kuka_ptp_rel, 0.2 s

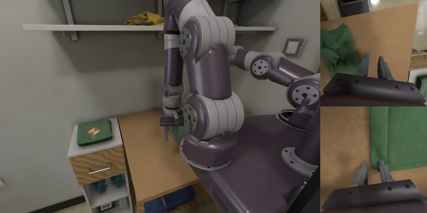R joints -7 72 2 69 0 38 10, 563 -126 801, -1 0 -100, 5 100 0, 34. L joints -3 22 16 140 -1 1 -16, 291 179 911, 0 0 -100, 34 94 0, 27. Torso joints 731. Base. Camera -170 399 1322, 83 -31 -46, -35 -94 0

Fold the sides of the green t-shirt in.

R: PTP_REL {A1 -0.04, A2 0.21, A3 -0.01, A4 -0.19, A5 0.01, A6 0.00, A7 0.04}
L: PTP_REL {A1 0.00, A2 0.01, A3 -0.02, A4 -0.03, A5 0.01, A6 0.05, A7 0.00}
